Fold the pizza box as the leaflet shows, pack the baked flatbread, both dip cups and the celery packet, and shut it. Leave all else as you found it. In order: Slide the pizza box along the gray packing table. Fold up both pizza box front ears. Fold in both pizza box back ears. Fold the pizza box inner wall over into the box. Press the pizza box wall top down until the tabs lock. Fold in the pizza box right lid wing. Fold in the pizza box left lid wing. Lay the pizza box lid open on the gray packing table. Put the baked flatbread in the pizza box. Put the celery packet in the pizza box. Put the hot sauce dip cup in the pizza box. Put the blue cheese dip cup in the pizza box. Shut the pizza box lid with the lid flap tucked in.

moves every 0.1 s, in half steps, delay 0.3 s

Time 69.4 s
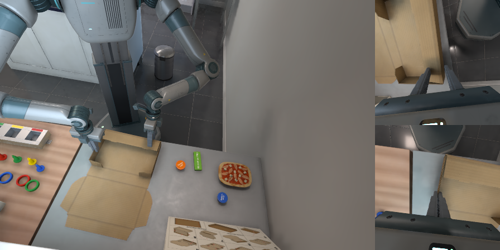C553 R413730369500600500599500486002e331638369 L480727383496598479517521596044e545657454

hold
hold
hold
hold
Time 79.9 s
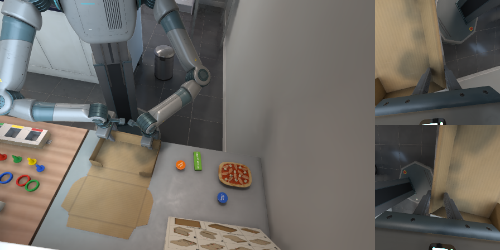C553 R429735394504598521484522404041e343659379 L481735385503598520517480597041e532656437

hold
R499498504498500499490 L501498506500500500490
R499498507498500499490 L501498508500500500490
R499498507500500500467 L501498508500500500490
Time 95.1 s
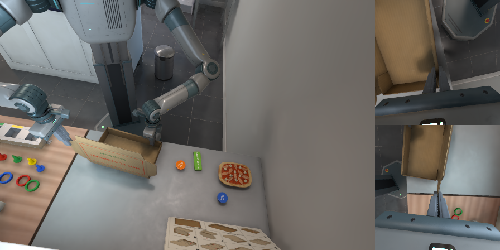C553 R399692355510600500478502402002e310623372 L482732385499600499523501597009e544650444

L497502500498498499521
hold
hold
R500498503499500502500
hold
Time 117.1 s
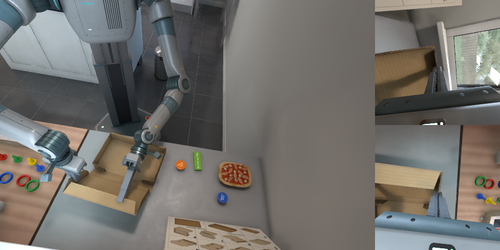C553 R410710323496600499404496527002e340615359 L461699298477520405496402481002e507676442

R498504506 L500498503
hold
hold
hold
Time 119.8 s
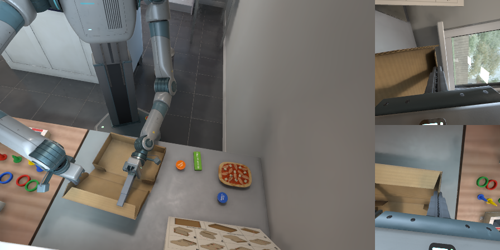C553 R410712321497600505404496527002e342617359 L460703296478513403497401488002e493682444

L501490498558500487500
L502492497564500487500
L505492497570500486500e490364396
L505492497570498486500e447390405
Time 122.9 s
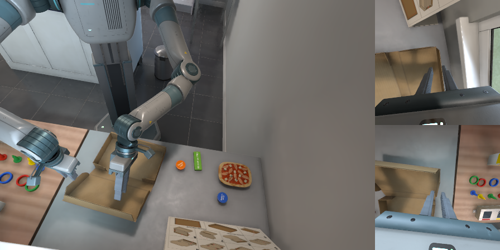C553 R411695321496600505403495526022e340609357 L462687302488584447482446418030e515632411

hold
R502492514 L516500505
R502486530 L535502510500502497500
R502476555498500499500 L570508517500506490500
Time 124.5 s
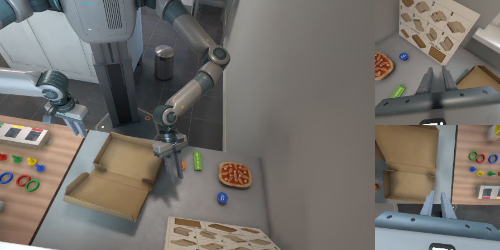C553 R413680361500600500403500524022e329601360 L516691321526577442419485444031e545623428

L631496570499548420500e565486586
L624496575499548420500e561492594
L618496577498550418500e558494598
L610496581498552412500e552496602
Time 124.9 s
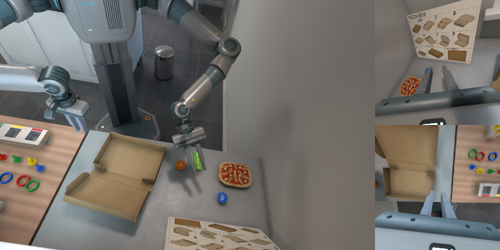C553 R413679363500600500403500524022e329600360 L540691331540561432408525469033e558619440

L607496581497554409503e549496607
L604496581497556409500e541502606
L601498582497556409500e535502604
L594506581498554412500e527504595
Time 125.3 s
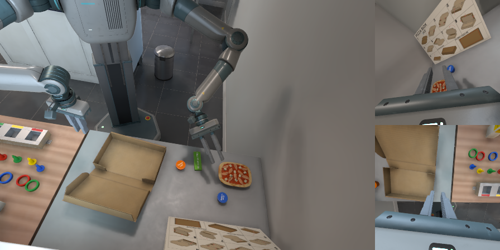C553 R413679363500600500403500524022e329600360 L560690344543540419425566493034e569617457

L586518582499550420500e518510578
L565546576499540436500
L544574567499530453500e493552532
L518604552499518472500
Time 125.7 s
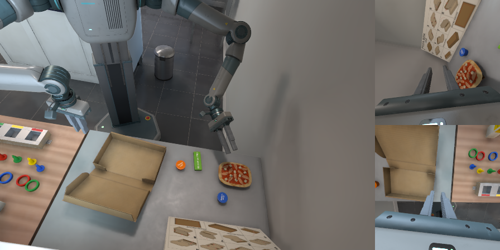C553 R413679363500600500403500524022e329600360 L577691357530519407468594509036e575617475

L502624537500510484500
L488630521
L485622513
L485594509
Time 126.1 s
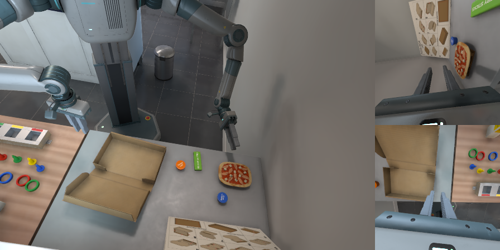C553 R413679363500600500403500524022e329600360 L585704368518513403496599512036e575623483

L489564507e466554468
L493534505
hold
hold
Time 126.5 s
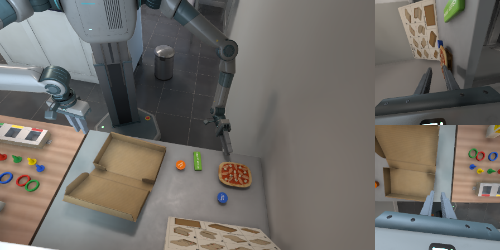C553 R413679363500600500403500524022e329600360 L583723370517512402498599512036e568639477

hold
hold
hold
hold
hold
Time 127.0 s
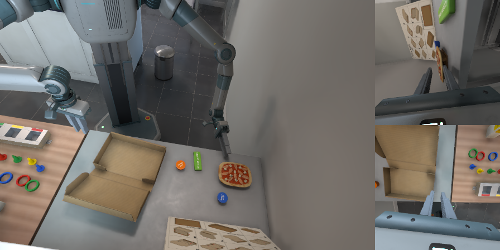C553 R413679363500600500403500524022e329600360 L583727370518512402498599512036e566642475

R496500502 L496496499
R494500501
hold
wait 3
L499504492
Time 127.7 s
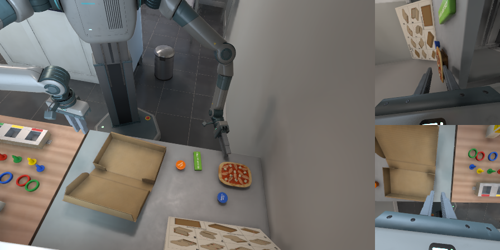C553 R413679363500600500403500524022e329600360 L582726370518513402498599512036e566642475

L501512483
L502516468
L504516460
L506510454498498499500
L505504451
L507500452
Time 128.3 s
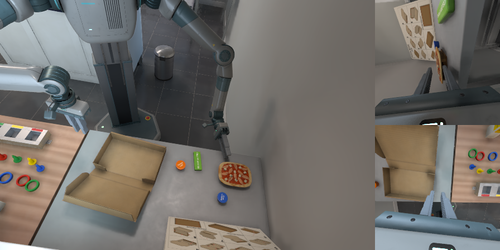C553 R413679363500600500403500524022e329600360 L583728367517512402497599512036e564644472

L509496453
L507496462
L505496471
L501498483
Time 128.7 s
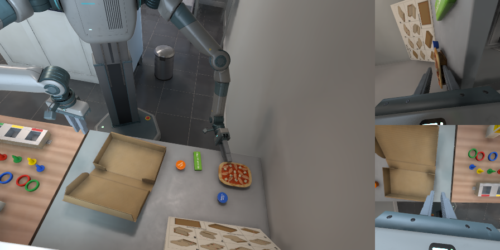C553 R413679363500600500403500524022e329600360 L584730359518512402498599512036e559648466

hold
hold
L499496502500500500485
hold
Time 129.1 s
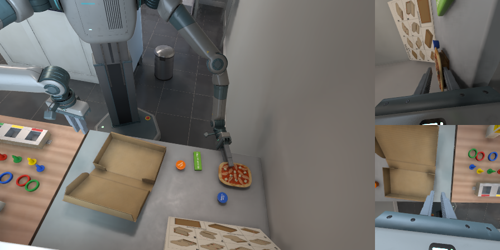C553 R413679363500600500403500524022e329600360 L585730353518512402498599512036e556650462

hold
hold
hold
hold
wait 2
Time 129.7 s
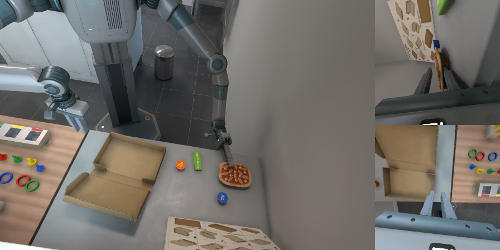C553 R413679363500600500403500524022e329600360 L585730353518512402498599512036e556650462

hold
hold
L496496502500500500497
hold
L496496502500500500497
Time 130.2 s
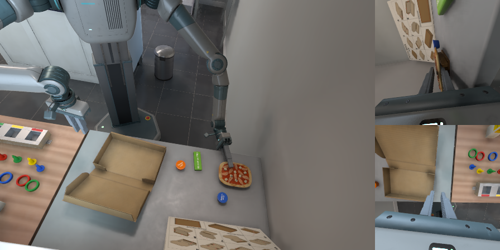C553 R413679363500600500403500524022e329600360 L585730353518512402498599512021e556650462

hold
L499496502500500500497
hold
hold
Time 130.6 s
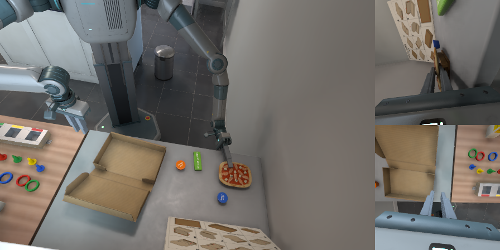C553 R413679363500600500403500524022e329600360 L585730353518512402498599512016e556650462

hold
L499486502
L498472499503500500500
L498448499504500501500e538446510
L499428502504500501500e549428518
L497412508500500500500
L495408513494502498500
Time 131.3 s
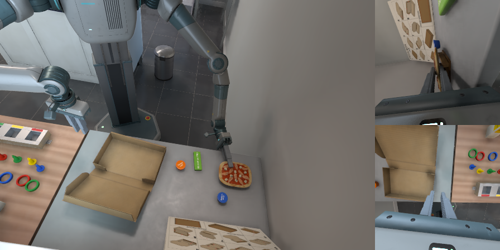C553 R413679363500600500403500524022e329600360 L585729353518512402498599512015e557648463

L495420516490502497500
L495438513488502499500
L495464509491500498500
hold
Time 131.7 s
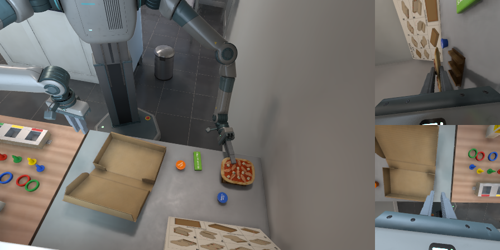C553 R413679363500600500403500524022e329600360 L585717354519514403497599514015e566637467

hold
hold
hold
L488496503
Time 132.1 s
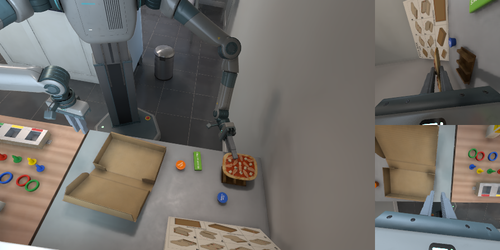C553 R413679363500600500403500524022e329600360 L585709355518509402498600509015e569633471

L472496503
L445496505500502500500
L421496507e498500496
L401496509500504500500e497502495
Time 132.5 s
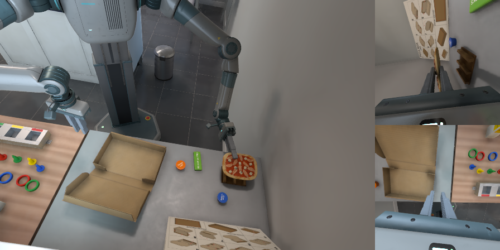C553 R413679363500600500403500524022e329600360 L584709355518509402499600508015e569634471

L389496509500504500500e495506491
L383498510500504500500e492510491
L381498509500504500500e490514487
L381498509500504500500e487516485
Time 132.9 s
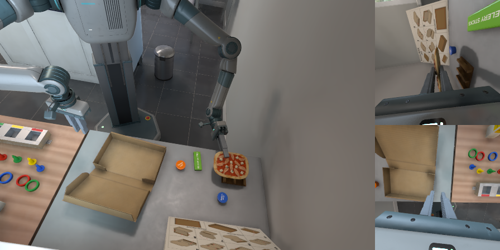C553 R413679363500600500403500524022e329600360 L572709356517509402498600509015e569633472

L381496509500506500500e485520483
L381496509e483522479
L383496510500504500500e480524477
L383496510500504500500e478526473
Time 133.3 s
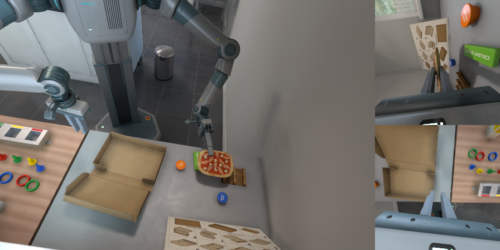C553 R413679363500600500403500524022e329600360 L553709358515510402498600510015e568635470

L383498510500504500500e474528472
L383498510500506500500e471530469
L380496510e467532467
L383496510500504500500e466534466
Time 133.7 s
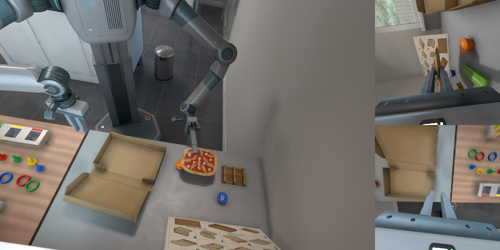C553 R413679363500600500403500524022e329600360 L533709359513510401499599510015e565639467

L382498512500504500500e462538465
L383498510500504500500e457540464
L383498510500506500500e456538463
L383498510e451540462
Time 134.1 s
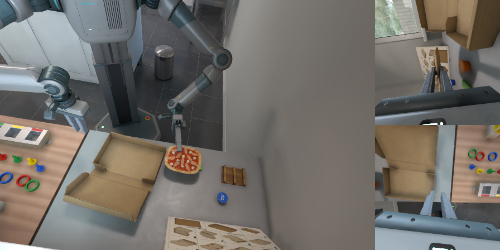C553 R413679363500600500403500524022e329600360 L514709361511511401499599511015e560644462

L383498510500506500500e447540461
L383496510e441542462
L383498510500504500500e438542462
L386500510503504500500e437542464
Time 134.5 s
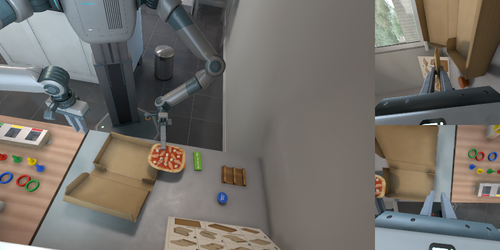C553 R413679363500600500403500524022e329600360 L495709362508511401499599511015e553650457

L393504510504504501500e439538465
L410514508513502500500
L432526505522502502500
L462544500534500502500
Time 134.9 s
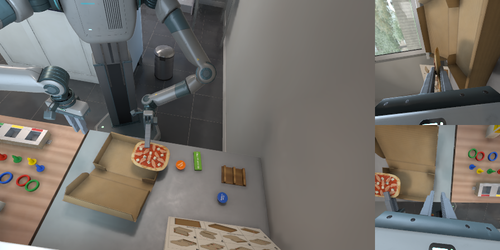C553 R413679363500600500403500524022e329600360 L476709363506512401499599512015e543657450

L483558499544500502500
L494566501552500502500e501470470
L498564503553502503500e504462465
R500498503 L498558509555502505500e505456461
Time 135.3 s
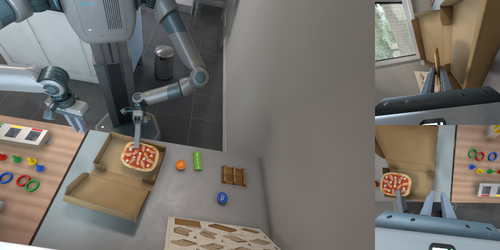C553 R412679363500600500403500524022e329600360 L465715364506526404499597526015e536661446

L499548512555500505500e505454458
L499538514553500503500
L499530514549500503500
L500522513537500501500
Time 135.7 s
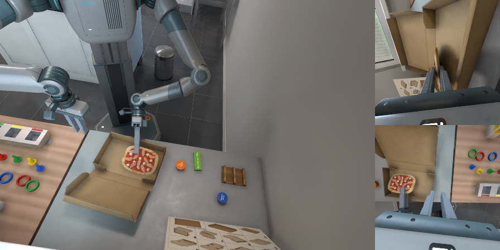C553 R413679363500600500403500524022e329600360 L464725364505554416497584553015e536656441

L500516510526500503500
L501512508519500502500
L501508506516500502510
L502506504517500501507
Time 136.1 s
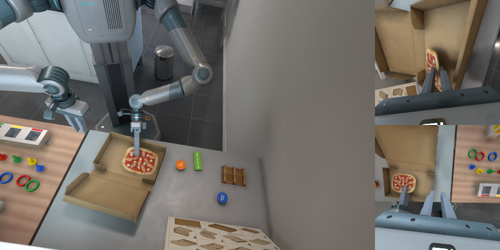C553 R413679363500600500403500524022e329600360 L464730366504573432496568573016e537649435

L500506503517498501511
L500504503517498501500
L499500504514500501500
L499486512514500501500
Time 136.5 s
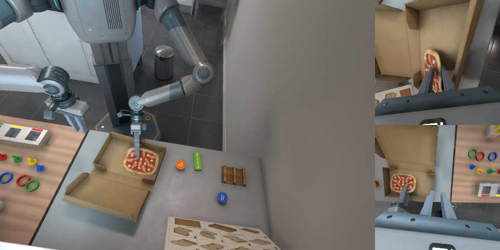C553 R413679363500600500403500524022e329600360 L464732367503579439496561579026e537646433

L498468522517500501500
L498438534517500501500e516444480
L500418543516500502500
L499418540512500501500
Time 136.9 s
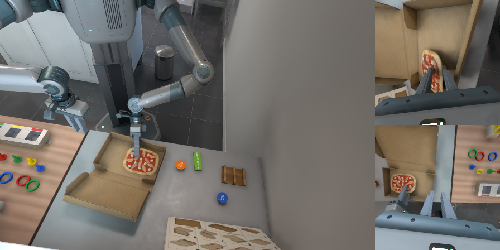C553 R413679363500600500403500524022e329600360 L464732367503584446495554584032e536643430

L500434533
L498460522
hold
hold
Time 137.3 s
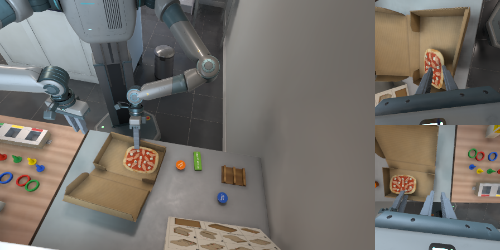C553 R413679363500600500403500524022e329600360 L464720373502589454495546588031e539635428

hold
hold
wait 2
L500500503
hold
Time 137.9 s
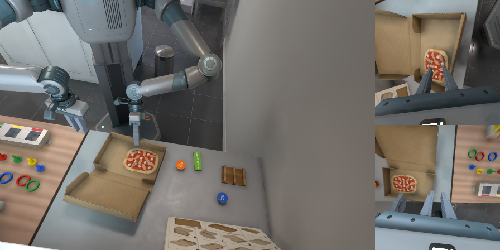C553 R413679363500600500403500524022e329600360 L464716375503589454495546589031e540632427

hold
L517500501500494503500
L538500497501486506505
L573504491502466514500
L601506488504448521505
L629508484505430529500e570498575
L646508482504420534505
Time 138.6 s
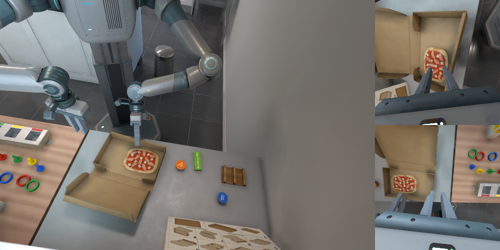C553 R412679363500600500403500524022e329600360 L466717375503589455492545589036e542632429

L652508482504416536500
L653508480504414536505
L653506480504412536500
L653506480506412535504e540492562
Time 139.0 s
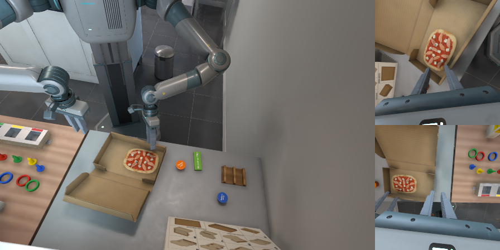C553 R413679363500600500403500524022e329600360 L485718372505591459456539581046e552632440

L651504479506414535500e533490551
L648504479504418534503e527490544
L642504481504426531500e520494536
L629506484503438525500e513496525
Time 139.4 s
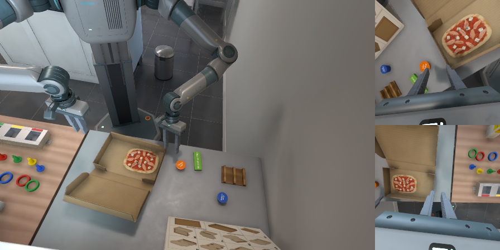C553 R413679363500600500403500524022e329600360 L510720368505593464416523548055e561632453

L601506488502456517500
L570508491500472510500
L535506497
L514502498
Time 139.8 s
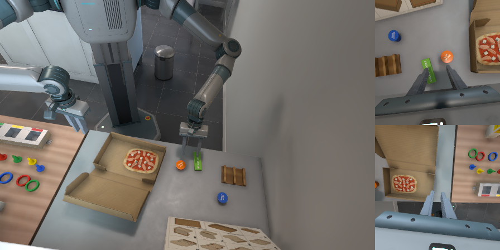C553 R413679363500600500403500524022e329600360 L534721365502595469400504508058e566630460

hold
hold
hold
hold
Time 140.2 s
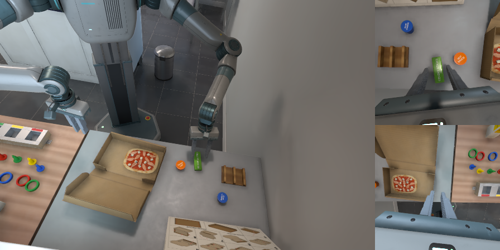C553 R413679363500600500403500524022e329600360 L543722363501595469400500495058e566630462

hold
L496496502
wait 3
L499508502
L499522502
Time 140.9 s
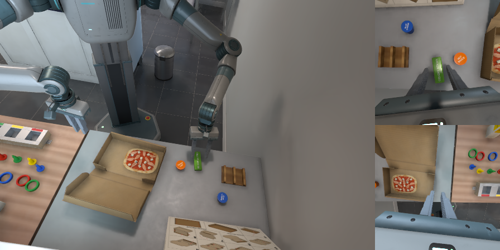C553 R413679363500600500403500524022e329600360 L543722363501595469400500495058e566630462

L499544502
L499560502500500500497
L499564502
L500560503
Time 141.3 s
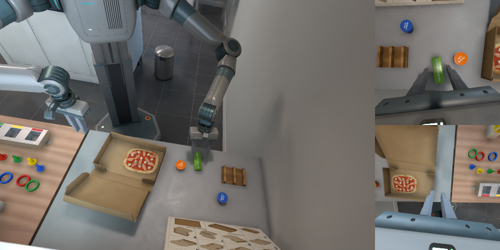C553 R413679363500600500403500524022e329600360 L543724363501595469400500495058e566631462

L500544500500500500497
L499528502
L499512502500500500497
hold
